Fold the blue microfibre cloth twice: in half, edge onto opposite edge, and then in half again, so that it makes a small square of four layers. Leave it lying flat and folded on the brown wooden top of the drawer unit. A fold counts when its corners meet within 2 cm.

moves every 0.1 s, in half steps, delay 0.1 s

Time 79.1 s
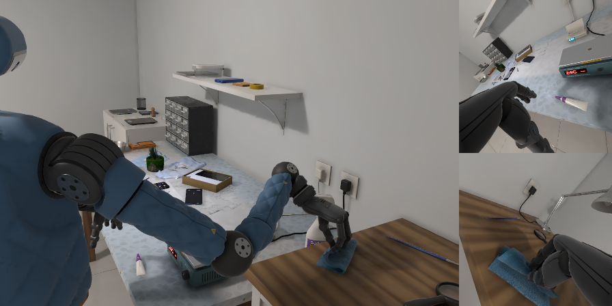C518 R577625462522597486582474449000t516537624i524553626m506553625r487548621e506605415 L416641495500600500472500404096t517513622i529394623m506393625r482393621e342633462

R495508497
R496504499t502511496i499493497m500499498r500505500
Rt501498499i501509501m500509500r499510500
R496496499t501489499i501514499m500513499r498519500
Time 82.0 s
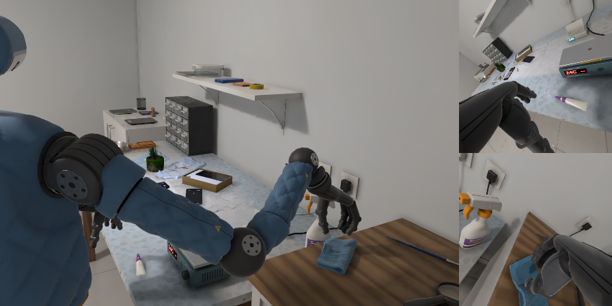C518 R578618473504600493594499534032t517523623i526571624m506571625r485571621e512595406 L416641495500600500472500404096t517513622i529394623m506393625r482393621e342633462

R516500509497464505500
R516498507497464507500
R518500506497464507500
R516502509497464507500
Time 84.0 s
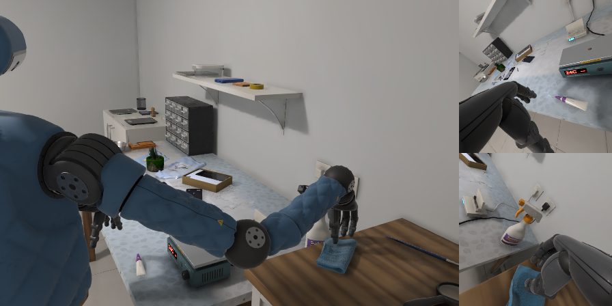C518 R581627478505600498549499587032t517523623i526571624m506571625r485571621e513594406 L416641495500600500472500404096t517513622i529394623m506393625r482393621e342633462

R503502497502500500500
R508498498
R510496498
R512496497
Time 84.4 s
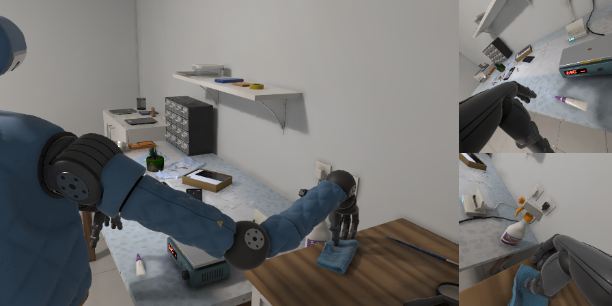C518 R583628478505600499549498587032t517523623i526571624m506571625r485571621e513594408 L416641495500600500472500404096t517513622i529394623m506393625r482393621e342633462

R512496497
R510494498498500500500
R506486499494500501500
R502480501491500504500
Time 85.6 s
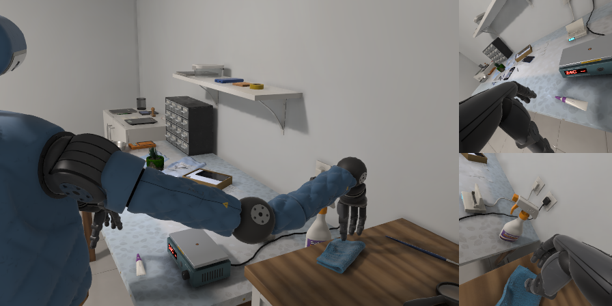C518 R587624478500599489548509587032t517523623i526571624m506571625r485571621e516586417 L416641495500600500472500404096t517513622i529394623m506393625r482393621e342633462

R497496497502502500500
R506500490500510500500
R515506484496516501500
R513514487496518501500
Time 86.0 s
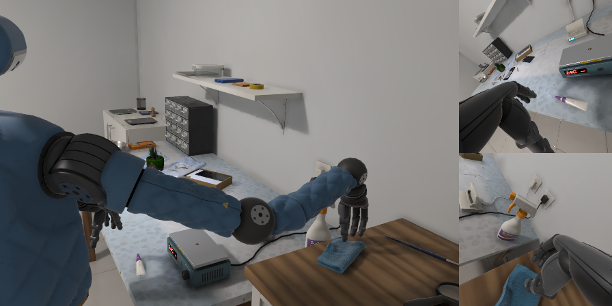C518 R589625476499599488554510583032t517523623i526571624m506571625r485571621e516585417 L416641495500600500472500404096t517513622i529394623m506393625r482393621e342633462

R506520492497518503500
R501520494498512500500
R497514497
R495506497500500500500
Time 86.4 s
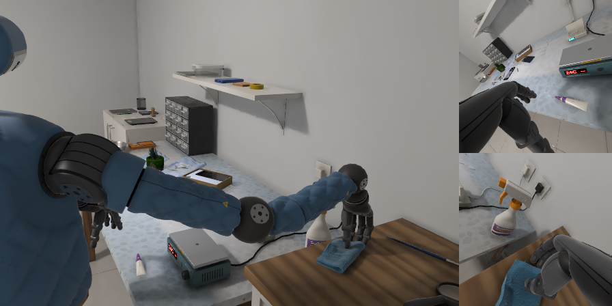C518 R590630475497599487561512578032t517523623i526571624m506571625r485571621e516586418 L416641495500600500472500404096t517513622i529394623m506393625r482393621e342633462

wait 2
Ri500500501
R495504497
Rt500503500i500499501m500497500r500497500
R495506495t500505500i500495500m500495500r501494500
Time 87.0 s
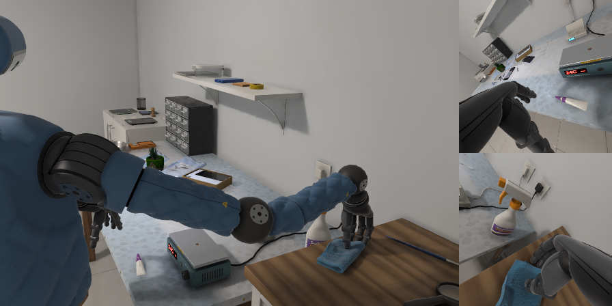C518 R590630475497599488561511578032t517523623i526570625m506571625r485571621e516586418 L415641495500600500472500404096t517513622i529394623m506393625r482393621e342633462

R492506494i499494500m500495500
R492506492t500504500i499494500m500495500r501494500
R491506490t500504500i499494500m500495500r501494500
R491506490i499494500m500495500r501494500
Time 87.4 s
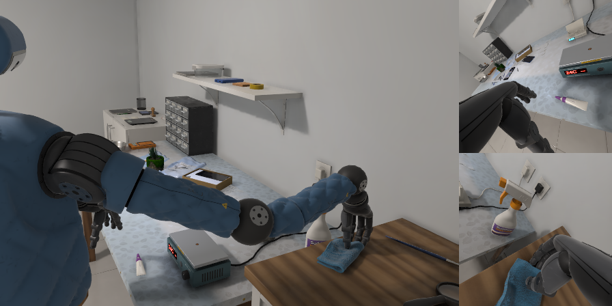C518 R590630475497599488561511578021t517528623i525565625m506564625r486563621e516587417 L416641495500600500472500404096t517513622i529394623m506393625r482393621e342633462

R492506492t500504500i499493500m500495500r501494500
R492506492t500504500i499493500m500495500r501494500
R490506492t500504500i499493499m500495500r501494500
R490506492t500504500i499492499m500494500r501494499
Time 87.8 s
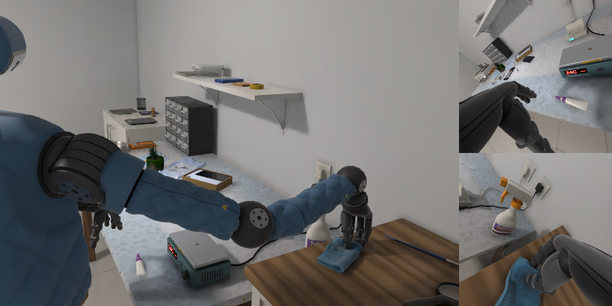C518 R589630474497599488561511578010t517532623i524558625m506558625r487556622e516588415 L416641495500600500472500404096t517513622i529394623m506393625r482393621e342633462

Rt500504500i499493499m500494499r501494499
R494504493t500504500i499494499m500494499r501494500
R494506493t500506500i499493499m500493499
Rt500501499i499493498r500497500
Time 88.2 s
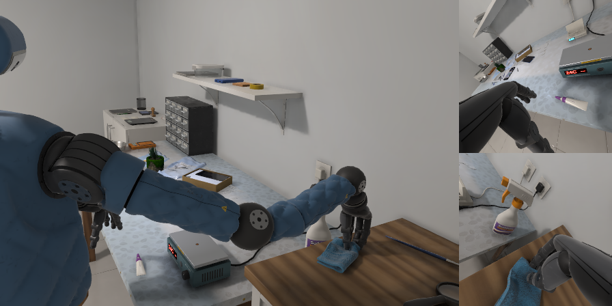C518 R589630473497599488561512578005t517533624i524554626m506554626r487549621e516588414 L416641495500600500472500404096t517513622i529394623m506393625r482393621e342633462

Rt500501499i500498499m500493499
R495506495t501510498i499493498m500496498
Rt502518495i499493497m500496497
Rt502523493i499490496m500495496
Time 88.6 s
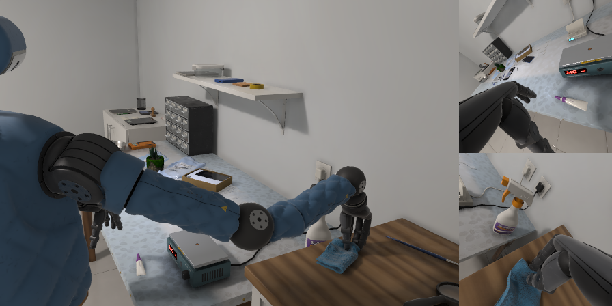C518 R589630473497599487561512578003t516532624i524551625m506552626r487548621e516588414 L416641495500600500472500404096t517513622i529394623m506393625r482393621e342633462

hold
R495502497500500498500
R492480494504502491500
R487456489509502486500
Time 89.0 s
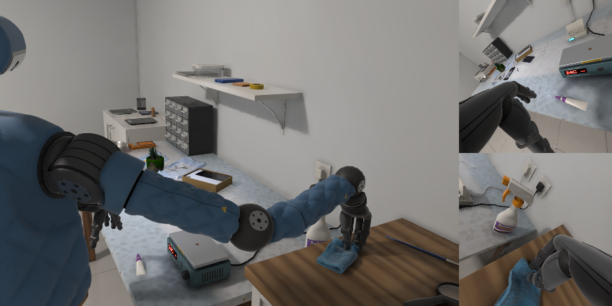C518 R588629473500599488562510578001t516534624i524552625m506552625r487548621e515589411 L416641495500600500472500404096t517513622i529394623m506393625r482393621e342633462

R481444482510502481500
R476446475512504481500
R470456470512504481500
R468468466510502481500
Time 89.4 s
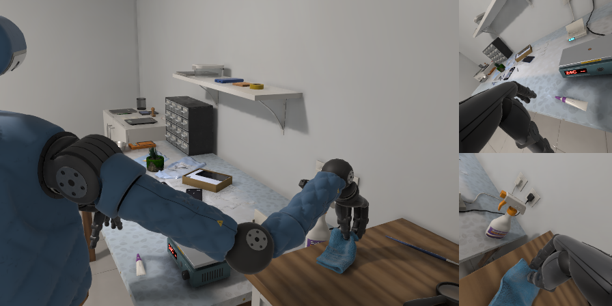C518 R584618468514599497564493576001t516535624i524552625m506552625r487548621e513593396 L416641495500600500472500404096t517513622i529394623m506393625r482393621e342633462

R467480463510504481500
R466490461510504481500
R467500463508504482500
R469510464508504482500
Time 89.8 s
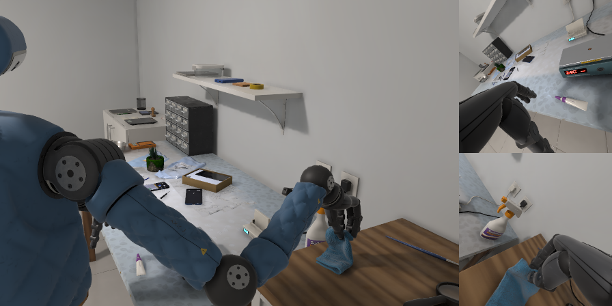C518 R578616460529596503564478573001t516535624i524552625m506552625r487548621e503603385 L416641495500600500472500404096t517513622i529394623m506393625r482393621e342633462

R474520469510504483500
R478524476509502484500
R486518485504502489500
R492506494
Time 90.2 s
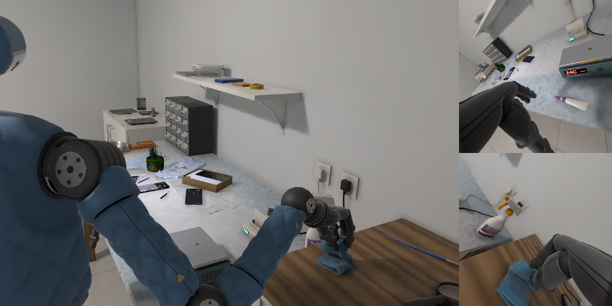C518 R574620455540591508563466570000t516535624i524552625m506553625r487548621e493613380 L416641495500600500472500404096t517513622i529394623m506393625r482393621e342633462

R496500499502500500500
hold
hold
hold
R497498495500506500500
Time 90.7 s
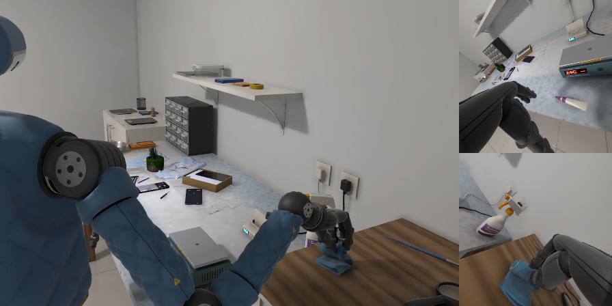C518 R574621455540591509563466570000t515535624i524552625m506553625r487548621e492613380 L416641495500600500472500404096t517513622i529394623m506393625r482393621e342633462

R493502489500512500500
R491506490500514500500
R494510491500514498500
R494514493
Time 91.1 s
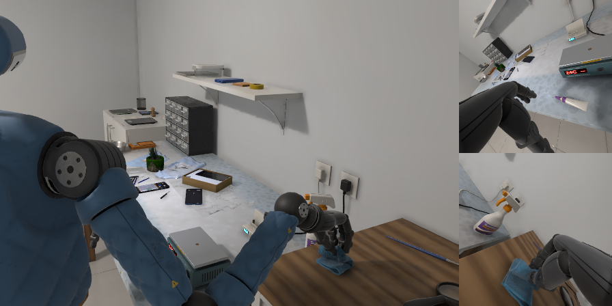C518 R573622453541591505569466564000t515535624i524552625m506553625r487548621e490616381 L416641495500600500472500404096t517513622i529394623m506393625r482393621e342633462

R495514497500504500500t503518494m500494497
R497508497t503511496i500495497m500499498r500505500
R497500497t502507499i500499499m500500499r499506500
R495498495t502497500i501509500m500508500r499512500
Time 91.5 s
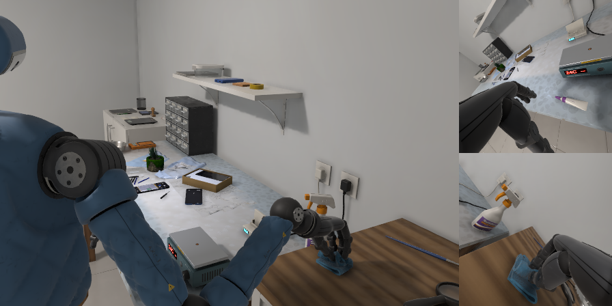C518 R573625452541591504571466562001t515536623i524553625m506554625r487550621e488617381 L416641495500600500472500404096t517513622i529394623m506393625r482393621e342633462

Rt502489500i501515499m500514499r499513500
R495492495500502502500t502482500i502522499m500517499r499515500
R493484496499504506500t501483500i501515499m500513500r499510500
R490476494499508513500t500493500i501506500m500506500r499509500
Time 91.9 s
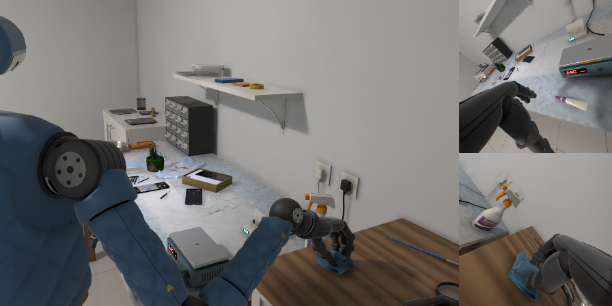C518 R572625452539592503572467561030t517524624i526571625m506569624r486566621e489617381 L416641495500600500472500404096t517513622i529394623m506393625r482393621e342633462

R489470490500512516500t499500500i500499500
R486466485498516519500i500498500
R481466482499516521500
R479468482499514521500i500499500
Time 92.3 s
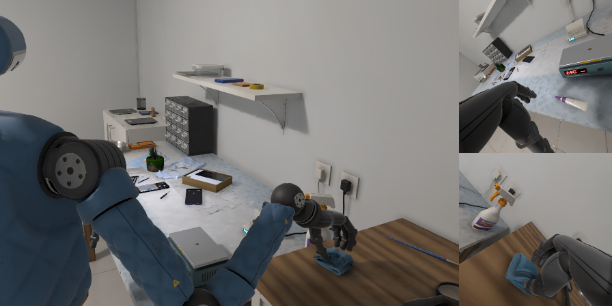C518 R569619449527596499581478554035t517521624i526573625m506572624r485572621e493614384 L416641495500600500472500404096t517513622i529394623m506393625r482393621e342633462

R481474482500510516500
R487484489500506508500
hold
R498496499
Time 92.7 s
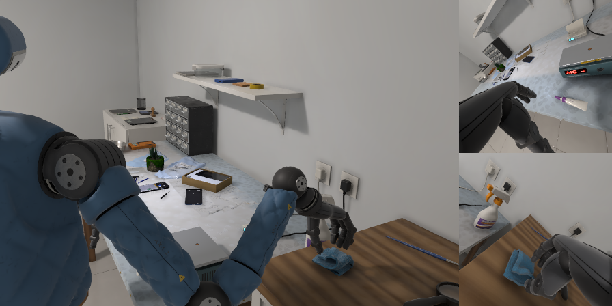C518 R566615446517598498586486548035t517521624i526572625m506572624r485572621e495613385 L416641495500600500472500404096t517513622i529394623m506393625r482393621e342633462

hold
R498500499500500502500
R495508503500496510500
R491520506502492518500
R495528505503490522500
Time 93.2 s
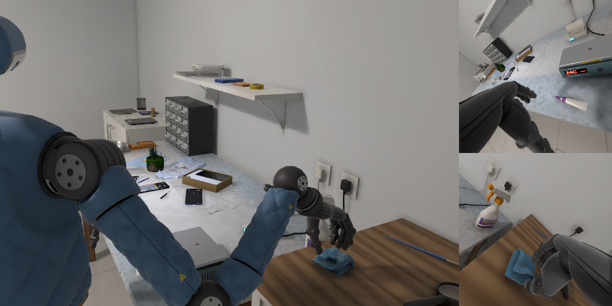C518 R565617447512599498586490550035t517521624i526572625m506572624r485572621e496612385 L416641495500600500472500404096t517513622i529394623m506393625r482393621e342633462

R498530500503490520500
R495532497501494512500
R489534496
R487528497
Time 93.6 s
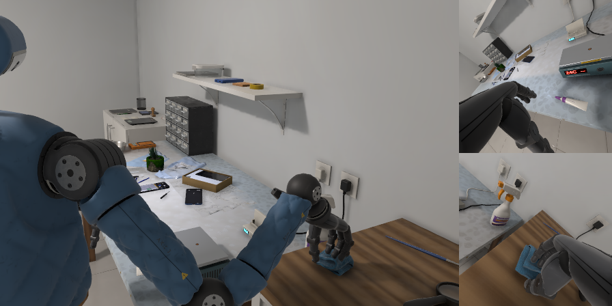C518 R564625448500600500584500555035t517521624i526572625m506572624r485572621e495613386 L416641495500600500472500404096t517513622i529394623m506393625r482393621e342633462

R489520496
R491512496
hold
Rm500499501
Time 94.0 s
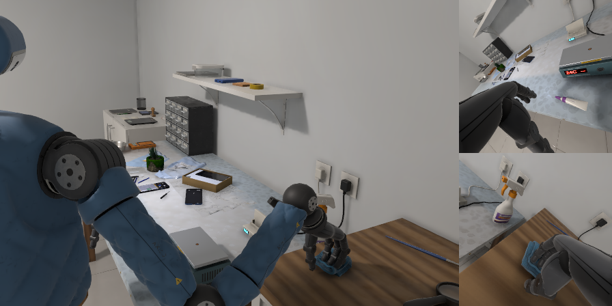C518 R563628447501600500584499555035t517521624i526573625m506573624r485573621e493615385 L415641495500600500472500404096t517513622i529394623m506393625r482393621e342633462

Ri500499500
R495502497
R495486497
R496468499
R499448506500508502500i500499500
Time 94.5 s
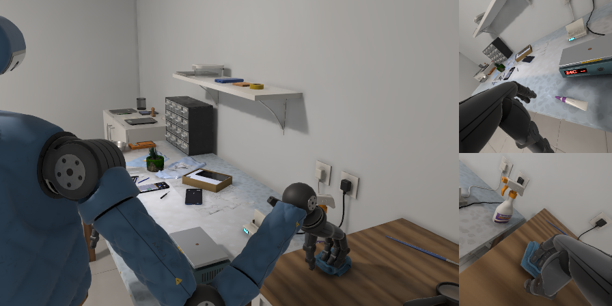C518 R563626447500600500584500555035t517521624i526572625m506572625r485572621e495614385 L416641495500600500472500404096t517513622i529394623m506393625r482393621e342633462

R504434518500516500500
R510436533500518500500
R513446546500518500500
R517458554500518500500
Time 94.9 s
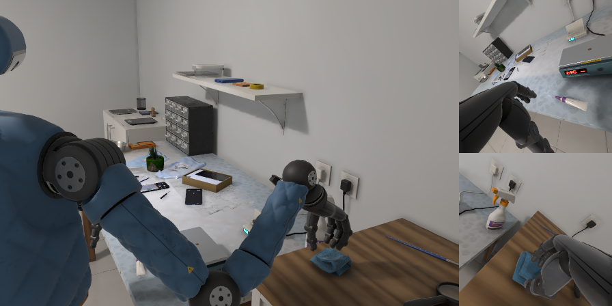C518 R564614453500600500589500545034t517521624i526572625m506572625r485572621e503607392 L416641495500600500472500404096t517513622i529394623m506393625r482393621e342633462

R516466552500516500500
R509478531500510500500
R500490508
hold
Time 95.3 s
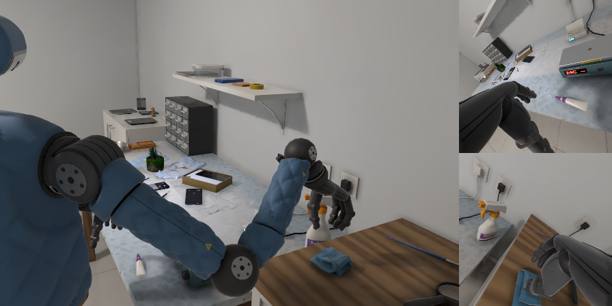C518 R568609462499600499593501536034t517521624i526572625m506572625r485572621e508601398 L416641495500600500472500404096t517513622i529394623m506393625r482393621e342633462

hold
hold
hold
hold
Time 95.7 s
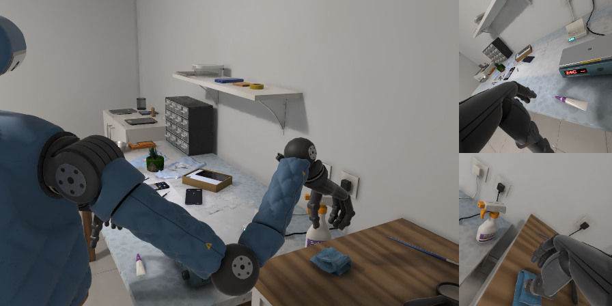C518 R567609462500600500593501536034t517521624i526572625m506572625r485572621e508602398 L416641495500600500472500404096t517513622i529394623m506393625r482393621e342633462

hold
hold
hold
hold
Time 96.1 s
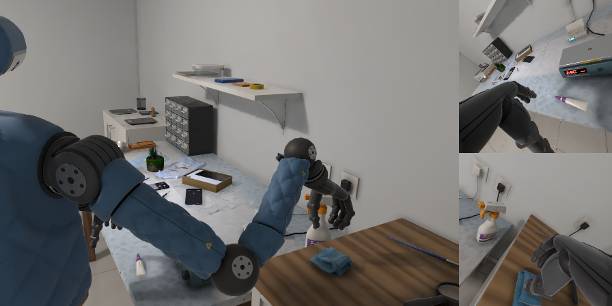C518 R567609462500600500593501536034t517521624i526572625m506572625r485572621e508602398 L416641495500600500472500404096t517513622i529394623m506393625r482393621e342633462

hold
hold
hold
hold
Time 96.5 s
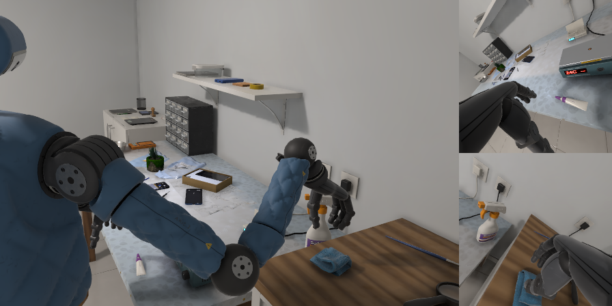C518 R567609462500600500593501536034t517521624i526572625m506572625r485572621e508602398 L416641495500600500472500404096t517513622i529394623m506393625r482393621e342633462

done
